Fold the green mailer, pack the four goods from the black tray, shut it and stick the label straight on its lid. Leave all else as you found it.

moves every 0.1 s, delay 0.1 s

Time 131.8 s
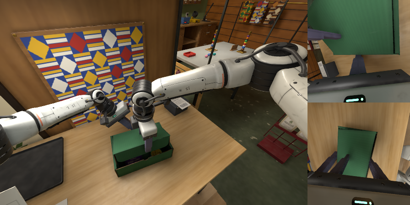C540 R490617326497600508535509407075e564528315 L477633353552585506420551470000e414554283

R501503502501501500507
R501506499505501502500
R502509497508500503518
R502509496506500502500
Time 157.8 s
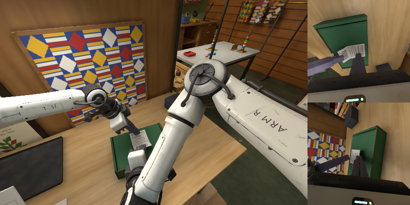C540 R489621321496555583520582447000e529536309 L483618337540591515465500594000e402540278

L500516500
R500500499499500499513 L499514501
L499509500
L499507500
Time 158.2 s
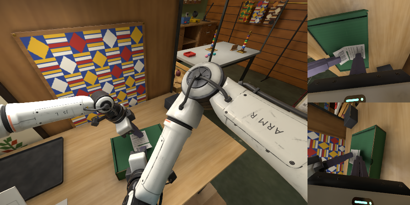C540 R489622321496555583520582447000e529537309 L485624338540590515465500594000e404544280

hold
hold
R500500500
hold
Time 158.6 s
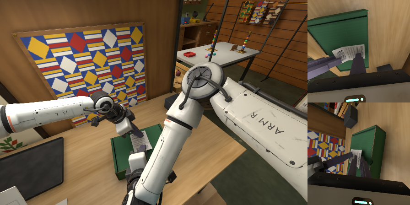C540 R489622321496555583520582447013e529537309 L485624338540590516465499594000e404544280

hold
R500500499499500500500
R503500493494500498500
R506499487490500496500
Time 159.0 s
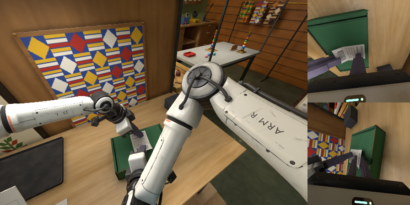C540 R489622320496556583521582446013e529536309 L485624339540590516465499594000e404544280

R507498484488500496500
R508497485487500496514
R515492492488500495500
R523486500490500496517
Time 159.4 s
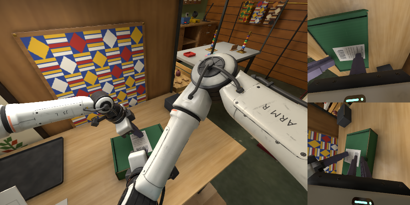C540 R492621314500569572525570433013e534532311 L485624339540590516465499594000e404544280

R530484507491500496500
R534484511491500496500
R536485514491501497500
R537486516492501497500
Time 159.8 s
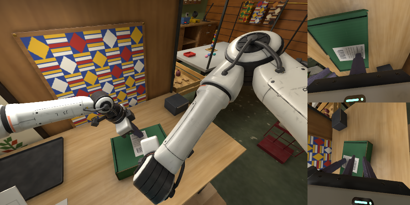C540 R504614315504579561530558424030e552522314 L485624339540590516465499594000e404544280

R534489516493500497500
R530491515494500498500
R521494511496500498500e529489491
R512497506497500498500
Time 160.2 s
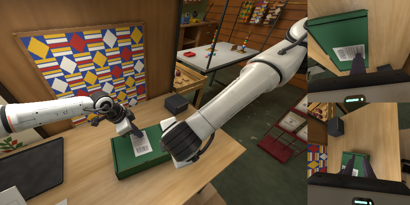C540 R519609322507585552531548418030e576515310 L485624339540590516465499594000e404544280

hold
R501500502500501500500
hold
hold
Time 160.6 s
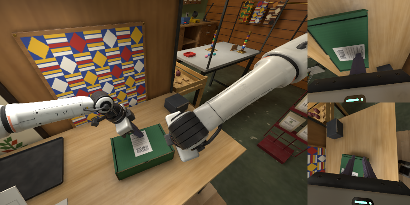C540 R522608323508586550532545417030e580513309 L485624339540590516465499594000e404544280

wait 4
R500500502
hold
hold
hold
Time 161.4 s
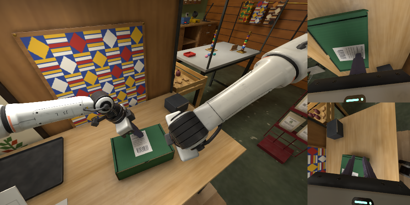C540 R522608323509586550532546417030e580513309 L485624339540590516465499594000e404544280

L500498498
L500491497
L498489505
R500500499 L495494511
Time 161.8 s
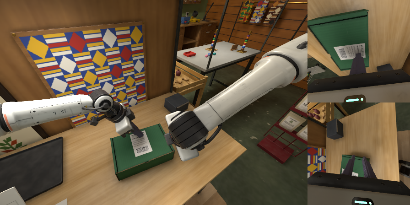C540 R523608323509586550532546417030e580513308 L485622338540590515465500594000e404543279

L496506510
L499514505
L500511501500499500500
L500503500
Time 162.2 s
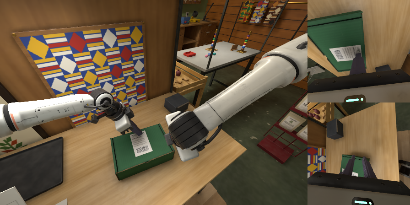C540 R523608323509586550532546417030e580513308 L484624341540590515465500593000e405545280

L500497498
L502490492
L510490476
L515498462
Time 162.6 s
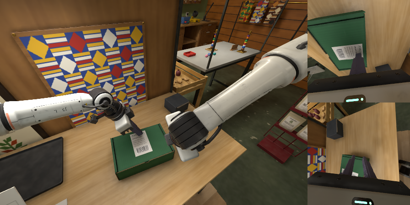C540 R523608323509586550532545417030e580513308 L485622339539591516464500593000e404543279

L511509470
L505514487
L501511497
L501503499
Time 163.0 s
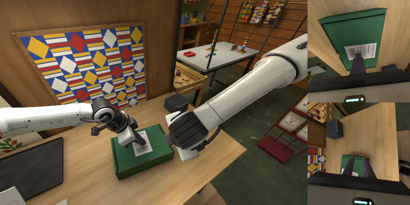C540 R523608323509586550532546417030e580513308 L489625329539590516464499593000e402543278

L501497498
L502491495
L505490486
L508497477
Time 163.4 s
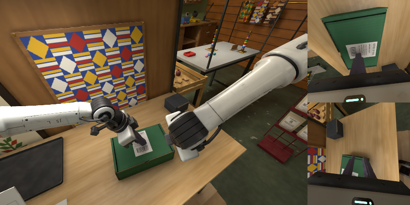C540 R523608323509586550532546417030e580513308 L489622327539591516464500593000e401542278

L507508482
L504514492
L501511498
L500503500
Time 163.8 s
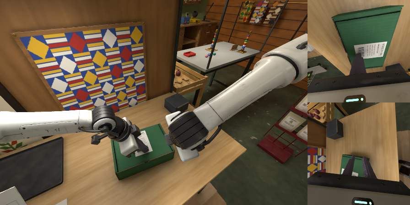C540 R523608323509586550532546417030e580513308 L492625320540590516464499593000e401542278

L499496500
L497487499499500501510
L488478498500500500509
L478475496500501500524
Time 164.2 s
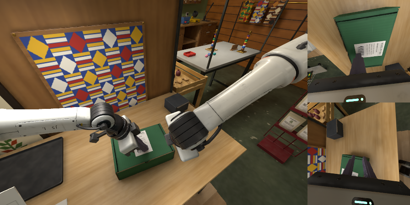C540 R523608323509586550532546417030e580513308 L491621320539591515464500593000e400541277

L470476494e475484481
L468478494500500500529e475486479
L466480494e473490475
L464481494e475492474
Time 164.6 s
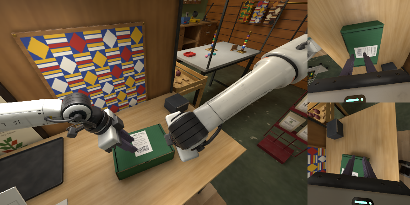C540 R522608323508586550532546417030e580513308 L478611318539591516464499593039e390535270

L465483494e477494474
L470486495499500500500e483494478
L480491497e490496486
L489495499e495499493
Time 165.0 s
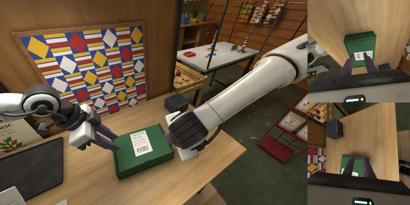C540 R523607323509586550532545417030e580513309 L464603315540590516464500593039e380531259

hold
hold
L500500500
hold
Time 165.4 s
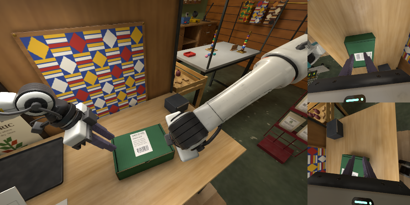C540 R523608323509586550532546417030e580513308 L462603315540591515464500593039e379532257

hold
hold
hold
hold
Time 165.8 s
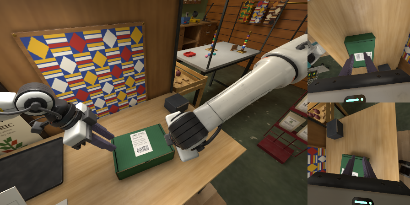C540 R523608323509586550532546417030e579513308 L462603315539591515464500593039e379532256

hold
hold
hold
hold
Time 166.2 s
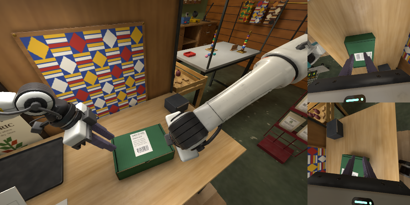C540 R523608323509586550532546417030e579513309 L462603315539591515464500593039e379532256

done
